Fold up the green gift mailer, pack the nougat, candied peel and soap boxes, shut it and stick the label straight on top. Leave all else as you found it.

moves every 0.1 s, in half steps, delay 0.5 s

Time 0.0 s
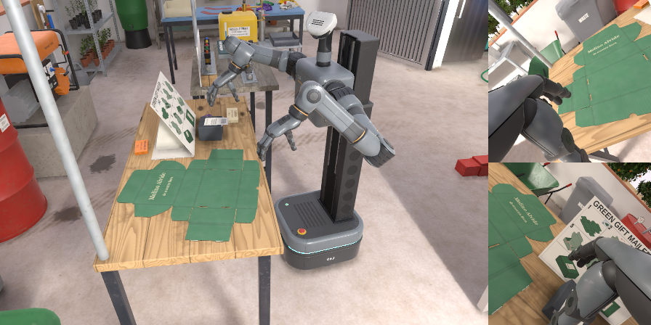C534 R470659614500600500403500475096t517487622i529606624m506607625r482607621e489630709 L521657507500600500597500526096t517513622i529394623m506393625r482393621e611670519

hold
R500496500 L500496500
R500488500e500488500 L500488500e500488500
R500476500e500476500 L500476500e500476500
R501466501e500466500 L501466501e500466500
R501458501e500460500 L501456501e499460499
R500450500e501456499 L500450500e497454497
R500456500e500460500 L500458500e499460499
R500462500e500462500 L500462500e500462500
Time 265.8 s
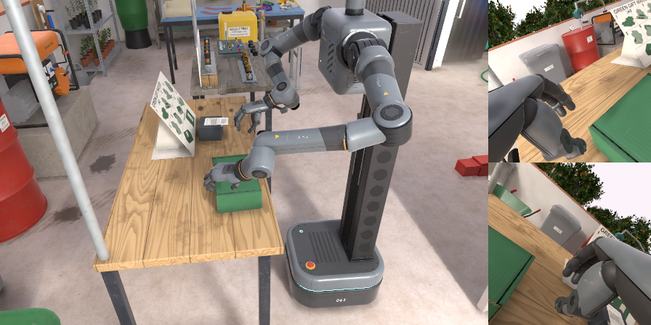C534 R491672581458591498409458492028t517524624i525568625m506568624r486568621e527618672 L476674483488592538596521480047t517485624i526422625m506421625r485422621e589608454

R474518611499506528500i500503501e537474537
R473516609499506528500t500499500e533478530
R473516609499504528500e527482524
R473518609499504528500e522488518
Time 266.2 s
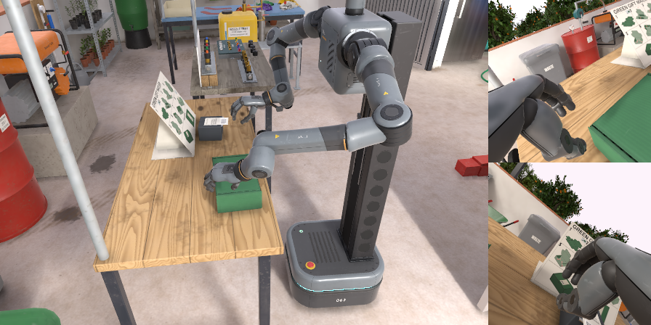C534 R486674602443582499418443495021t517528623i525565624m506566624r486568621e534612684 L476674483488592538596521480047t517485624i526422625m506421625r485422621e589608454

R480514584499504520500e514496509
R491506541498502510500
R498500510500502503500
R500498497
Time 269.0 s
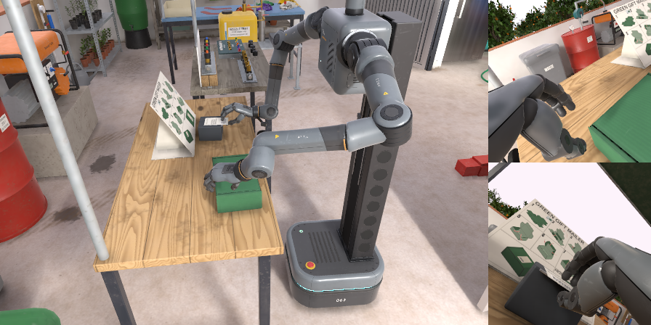C534 R470694639419559500441419500015t517531623i525562625m506563624r486562621e542616688 L476674483488592538596520480047t517485624i526422625m506421625r485422621e589608454

hold
Rt501505501i500495500m500494501r500497500
Rm500494500
Rt501505500i500495500
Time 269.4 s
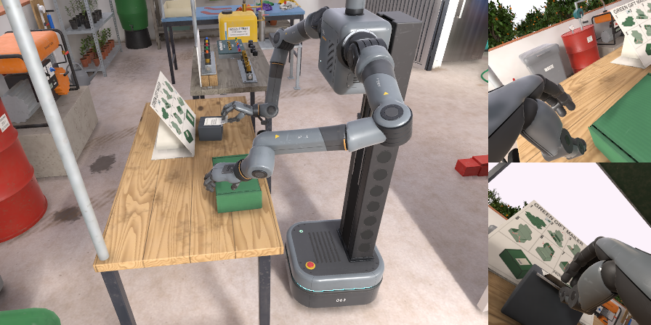C534 R470693639419559500441419500009t517535623i525559624m506561624r486562621e542615688 L476674483488592538596520480047t517485624i526422625m506421625r485422621e589608454

hold
hold
hold
hold
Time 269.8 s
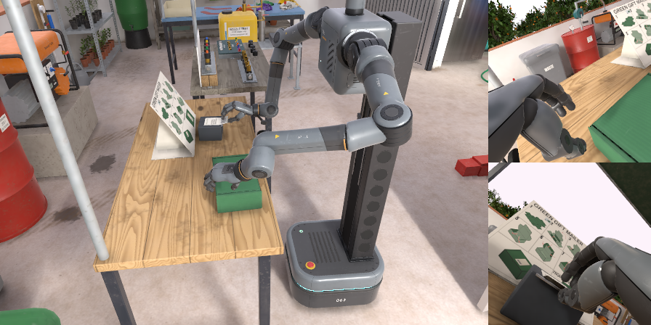C534 R470693639419559500441419500007t517535624i525559625m506558625r486560621e542615689 L476674483488592538596520480047t517485624i526422625m506421625r485422621e589608454

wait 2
R503484500
R503468500
R497456500e498466515
R492450500
R486440499500498500500
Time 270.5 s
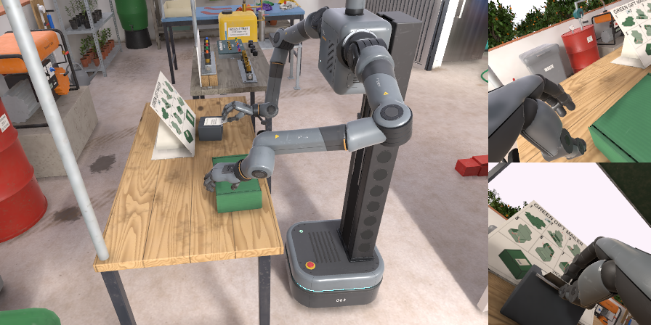C534 R470693639419559500441419500001t518538624i524556625m506555625r486559621e542615689 L476674483488592537596520480047t517485624i526422625m506421625r485422621e589608454

R482428501
R482416501
R483416499e508444517
R490446498
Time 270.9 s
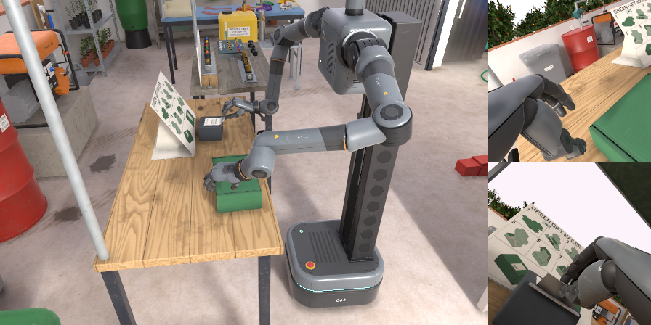C534 R470687639419559500441419500001t518538624i524555624m506555625r486559621e542611691 L476674483488592537596521480047t517485624i526422625m506421625r485422621e589608454

L500500500
R500498500
hold
R504506502t499497500i500503500m500503500
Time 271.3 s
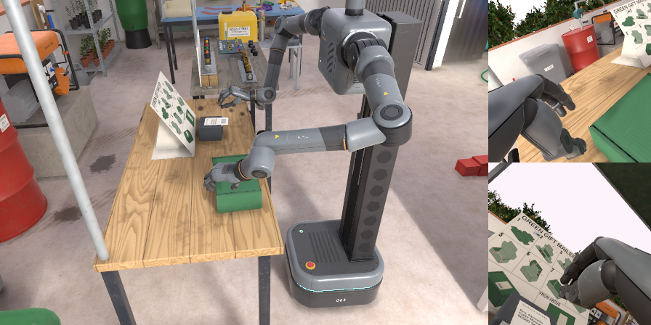C534 R466672639419559500441419500000t518538624i524555624m506555625r486559621e544600696 L476674483488592538596520480047t517485624i526422625m506421625r485422621e589608454

R525534501t499491500i501508500m500509500r500505500
R547564500t499488500i501511500m500512500r499509500
R550580501i501509500
R541586500
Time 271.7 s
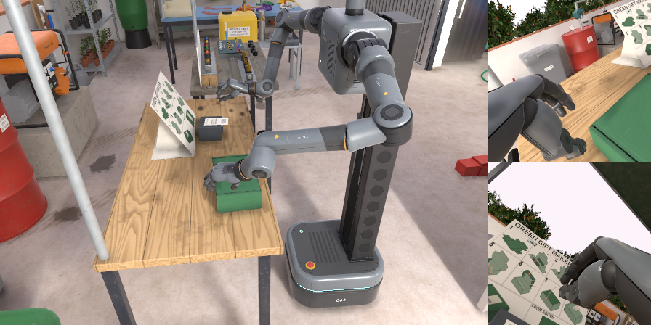C534 R465665638419559500441419500000t518538624i524555624m506555625r486559621e545595697 L476674483488592538596521480047t517485624i526422625m506421625r485422621e589608454

R525584501m500501500e491558473
R511578500e488554470
R497562500e490544474
R492546500
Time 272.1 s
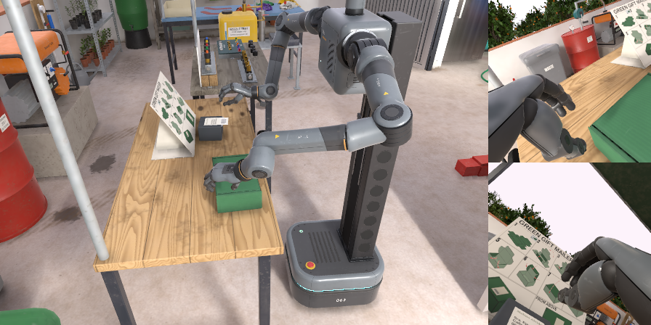C534 R470672639419559500441419500016t517531624i525563624m506563624r486564621e545600696 L476674483488592538596520480047t517485624i526422625m506421625r485422621e589608454

R482524501
R476506500
R475498499
R476498500
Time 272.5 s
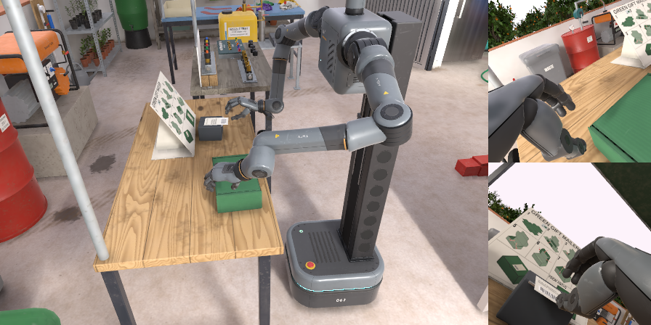C534 R476692639419559499441419500025t517526624i525568624m506568624r486568621e544614690 L476674483488592537596520480047t517485624i526422625m506421625r485422621e589608454

R484498501
hold
hold
hold
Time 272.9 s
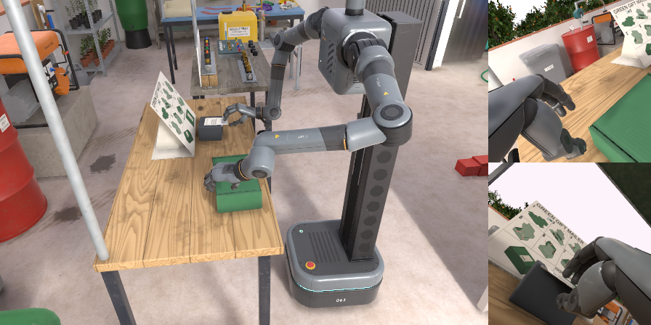C534 R473696639419559499441419500025t517526624i525568624m506568624r486568621e543617688 L476674483488592537596520480047t517485624i526422625m506421625r485422621e589608454

hold
hold
R503500500
hold
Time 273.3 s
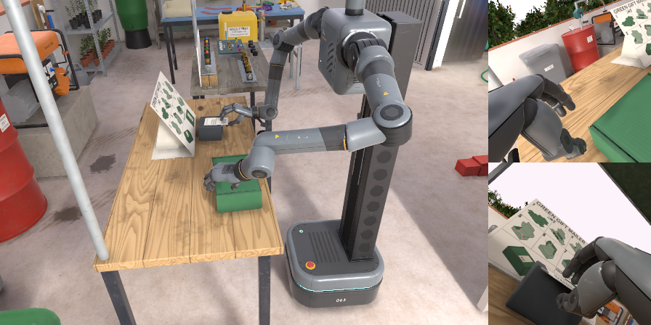C534 R469696639419559499441419500025t517526624i525568624m506568624r486568621e542617687 L476674483488592537596520480047t517485624i526422625m506421625r485422621e589608454

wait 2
R500496500t500506500i500496500m500495500r501494500
R500492500
R500490500i500496500m500495500
R503492500i500499500m500499500
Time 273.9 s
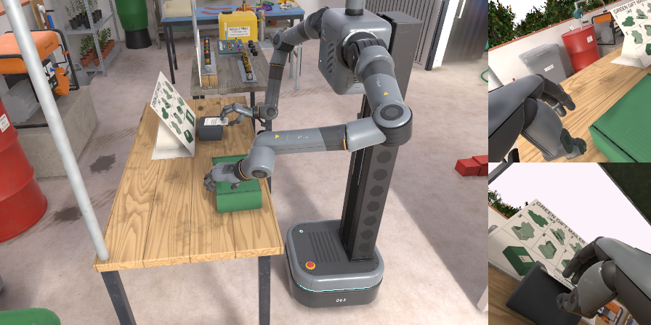C534 R470696639419559499441419500025t517526624i525568624m506568624r486568621e542617687 L476674483488592537596521480047t517485624i526422625m506421625r485422621e589608454

R503492500t500505499i500498500m500499500
R501492499t500501500i500501500
R500494500t500504499i500498500m500498500
Rt500498500m500499500
hold
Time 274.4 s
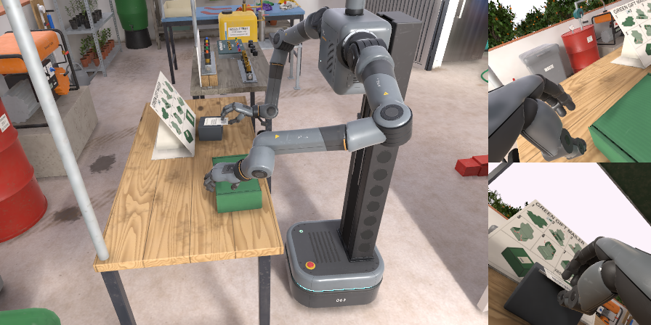C534 R470694639419559499441419500015t517531624i525564624m506563625r486562621e542616688 L476674483488592538596520480047t517485624i526422625m506421625r485422621e589608454

hold
Rt501503501i500498500m500497500r500497500
Rt501503501i500498500
Rt501504500i500498500m500497500
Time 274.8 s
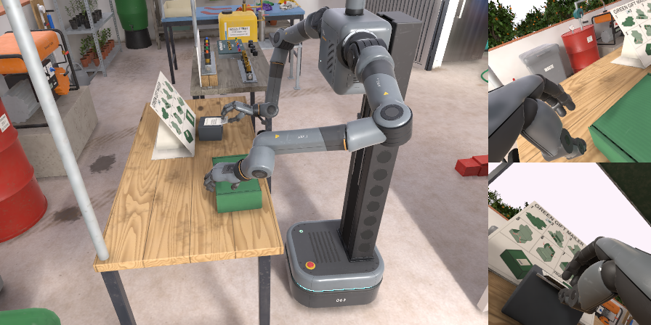C534 R470693638419559499441419500012t517534623i525563624m506562625r486562621e542615689 L476674483488592538596520480047t517485624i526422625m506421625r485422621e589608454

Rt501506499i500498500m500496499
Ri500498500m500496499
Ri500498500m500496499
Ri500497500m500497499
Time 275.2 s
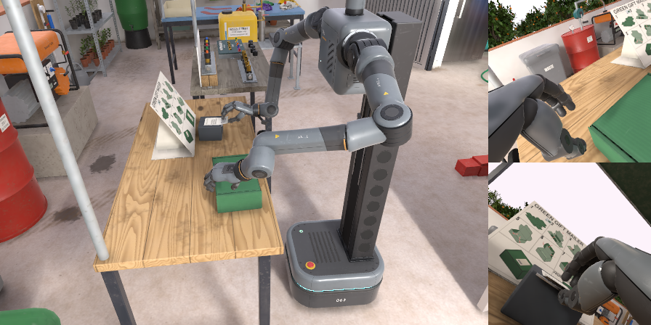C534 R470693639419559499441419500011t517533624i525561625m506560625r486561621e542615689 L476674483488592537596520480047t517485624i526422625m506421625r485422621e589608454

Rt500502500m500495498
Rt500503499i500496499
Rt501505499
hold
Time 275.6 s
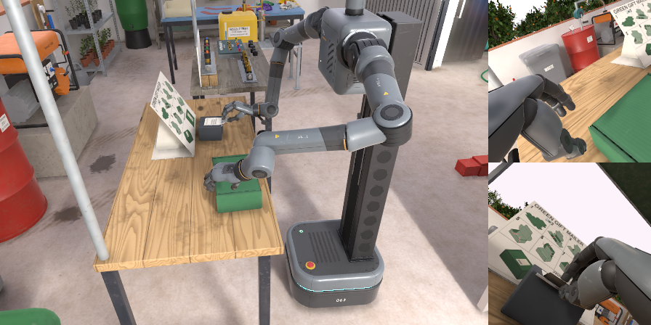C534 R470693639419559499441419500002t518539623i525558625m506556624r486559621e542615689 L476674483488592537596520480047t517485624i526422625m506421625r485422621e589608454

Ri500497499m500496498
R500498500t501504499i500496499
R499490499t500502499i500495498
R497480500
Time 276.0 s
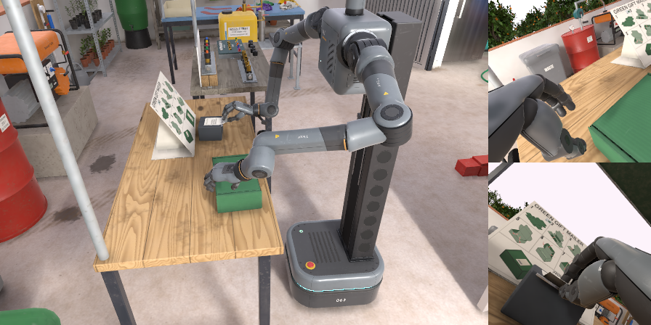C534 R470693639419559499441419499000t518539624i524555624m506554624r486559621e542615689 L476674483488592537596521480047t517485624i526422625m506421625r485422621e589608454

R494474500t500501499i500497499
R492470500e494478505
R489468500
R487468501
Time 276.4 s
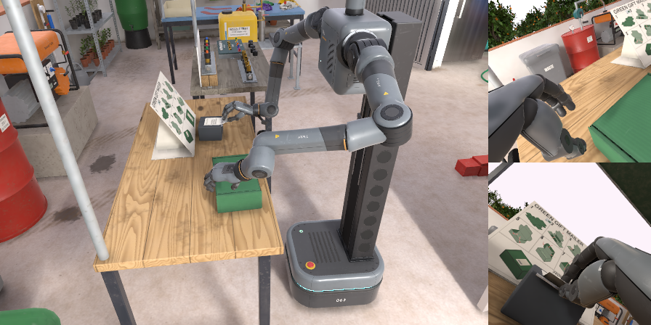C534 R470693639419559499441419499000t518539624i524554624m506554624r486559621e542614689 L476674483488592537596520480047t517485624i526422625m506421625r485422621e589608454

R490480501
hold
hold
R500472506
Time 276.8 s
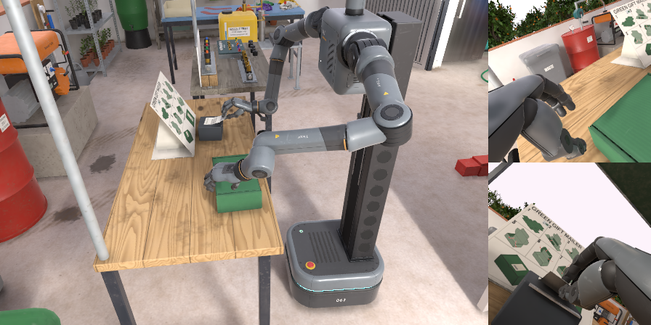C534 R469688639419559499441419500000t518538624i524552624m506552623r486559621e542611690 L476674483488592538596521480047t517485624i526422625m506421625r485422621e589608454

R498446515
R499436534
R500444547
R503456535
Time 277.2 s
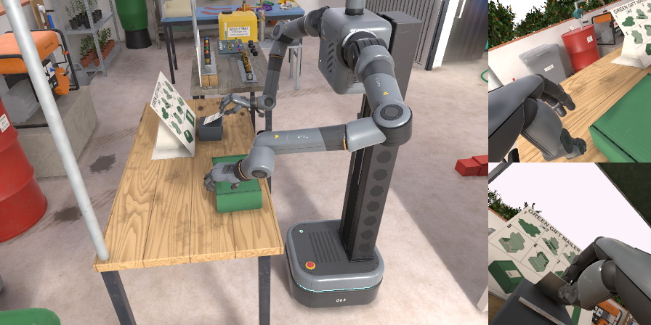C534 R467683639419559499441419499000t518537624i524552624m506551623r486559621e542608692 L476674483488592538596520480047t517485624i526422625m506421625r485422621e589608454

R508470509e510470510
R513484464500498500500e492496497
R516494426500496500500e479522486
R519502403500496500500e468542475
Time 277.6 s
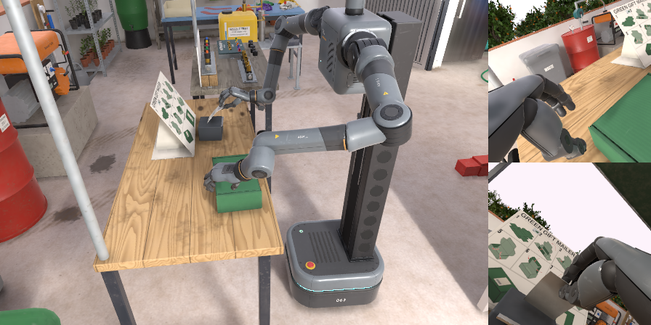C534 R467674642419559500441419500000t518537624i524552624m506551622r486559621e545600696 L476674483488592538596520480047t517485624i526422625m506421625r485422621e589608454

R520504395500496500500e466550469
R520504395e463554463
R521504393501496499500e463554458
R520504392e465558451
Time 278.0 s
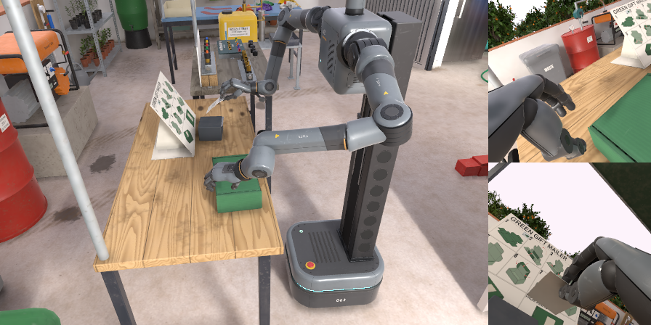C534 R469667642420559499441419499000t518537624i524552624m506551622r486559621e546596697 L476674483488592537596521480047t517485624i526422625m506421625r485422621e589608454

R520504392499496499500e465556445
R521506393499496499500e468556439
R521502393500496500500e471554434
R520504395501496499500e476552430
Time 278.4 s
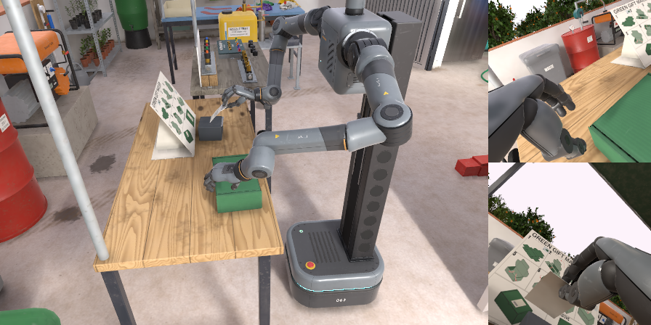C534 R472668622420559497441419498000t518537624i524552624m506551622r486559621e540604692 L476674483488592537596520480047t517485624i526422625m506421625r485422621e589608454

R521504393500494497500e479548424
R521504393e483546420
R520502395500496500500e486542415
R520504395500496500500e491538413
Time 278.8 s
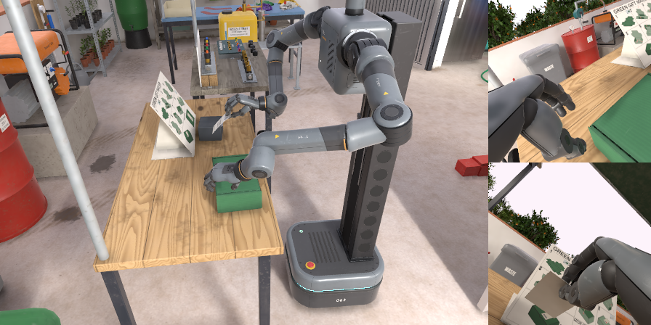C534 R477669598420560495440420496000t518537624i524552624m506551622r486559621e533616680 L476674483488592537596520480047t517485624i526422625m506421625r485422621e589608454

R521504393499496499500e495534409
R521504393500496497500e501530409
R521502393501496499500e505524408
R521502393500496500500e511518406
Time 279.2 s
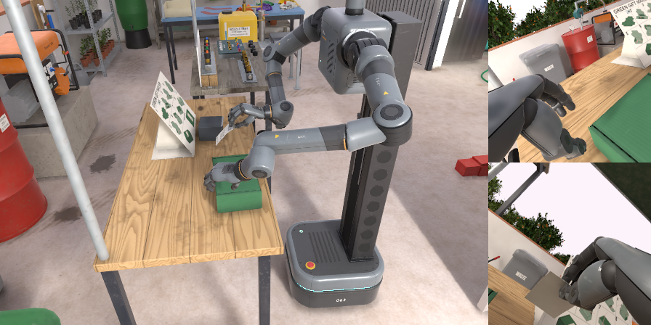C534 R482670575421561493439421494000t518537624i524552624m506551622r486559621e529627664 L476674483488592537596520480047t517485624i526422625m506421625r485422621e589608454

R520504400499496499500e515512413
R512502440499496499500
R504500480
hold
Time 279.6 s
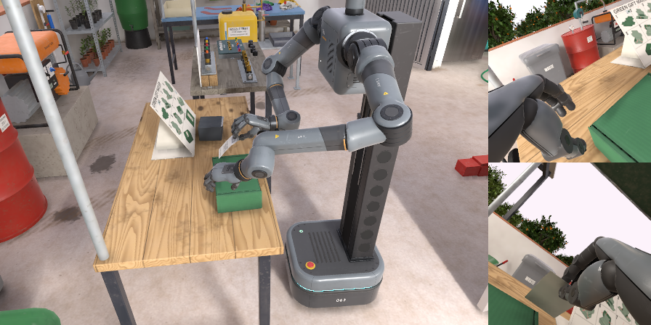C534 R486671552421561491439421493000t518537624i524552624m506551622r486559621e528635644 L476674483488592537596520480047t517485624i526422625m506421625r485422621e589608454

hold
hold
hold
R496514498500494500500 L494504520503498500500
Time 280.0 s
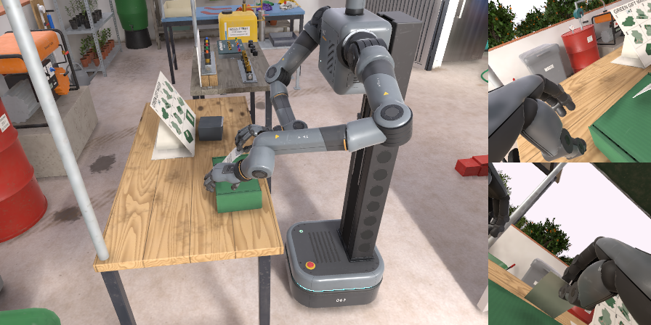C534 R490671532422561490439421492000t518537624i524552624m506551622r486559621e530638626 L476674483488592538596521480047t517485624i526422625m506421625r485422621e589608454

R493526498500492500500 L486506540507498499500
R497532503500494500500 L483508549510498499500
R508534503500496500500 L481508547510498499500
R515534502 L484510547509496498500
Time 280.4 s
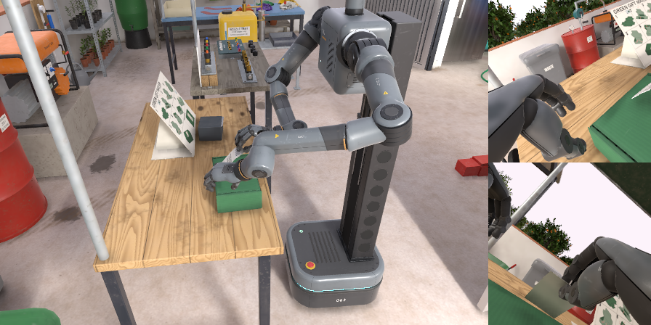C534 R490671533422562489439421491000t518537624i524552624m506551622r486559621e530638626 L476674483488592537596520480047t517485624i526422625m506421625r485422621e589608454

R517532501 L485508546509496498500
R515534502 L484508547508498500500
R513534505 L484510547508498500500
R510532505e507504493 L483508546510496499500
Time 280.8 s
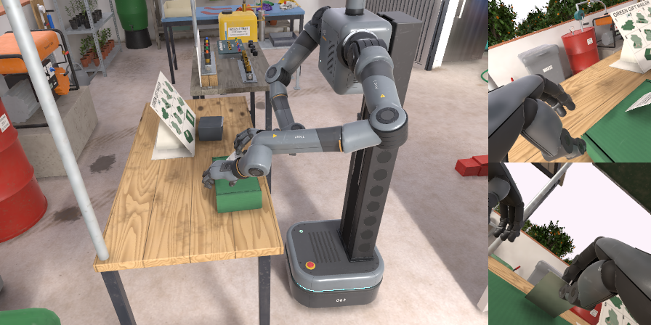C534 R489676532422562486439421489000t518537624i524552624m506551622r486559621e531638627 L474675490488590541596521482047t517485624i526422625m506421625r485422621e587611455

R510528502 L486508543509496498500
R506516500 L490504528
R503506500
hold
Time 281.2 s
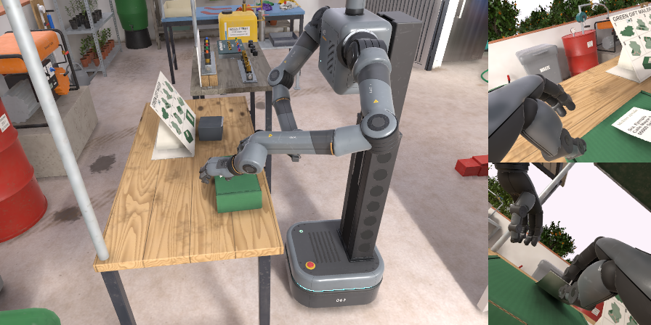C534 R493684533422561485440421488000t518537624i524552624m506551622r486559621e535642626 L469677501488587548597521485047t517485624i526422625m506421625r485422621e582618458

hold
R500500500499498499500 L496508525
R500500500499496499500 L494516549
R500500500500496500500 L492520559
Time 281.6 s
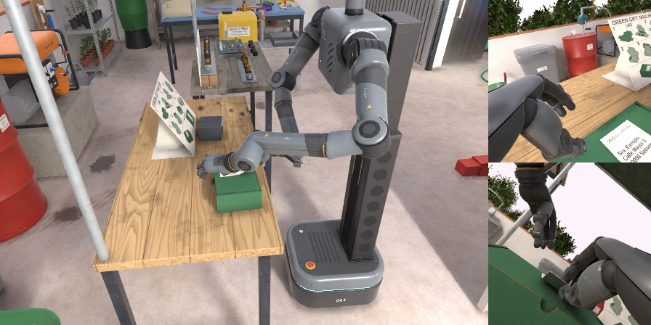C534 R494689533422561485440421488000t518537624i524552624m506551622r486559621e536642624 L467679509489585551597520488047t517485624i526422625m506421625r485422621e580622460

L492518553
R501500499 L494520549
L497522544
L497520535501500501500
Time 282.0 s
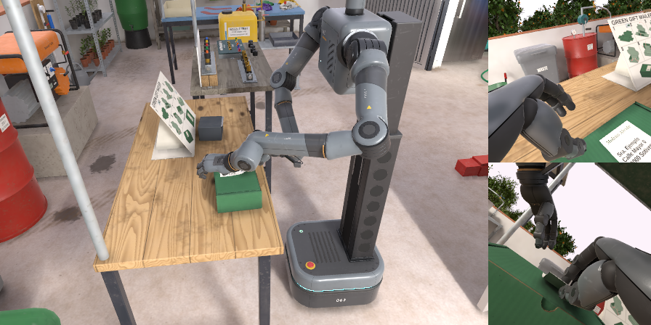C534 R494689533423562484439421488000t518537624i524552624m506551622r486559621e535642625 L466680512489585552597520488047t517485624i526422625m506421625r485422621e579625462

L496518525
L498518515
L500516508
L501510501
